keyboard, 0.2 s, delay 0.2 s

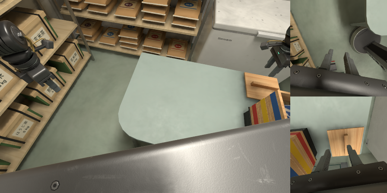R 603 499 427, 18 98 -4, 13 2 99, 46. L -350 426 286, 1 100 1, 77 0 -63, 31. Camera 687, 0 87 49, 100 0 0

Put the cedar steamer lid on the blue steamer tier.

R> d21 f14 w3 e2 l1
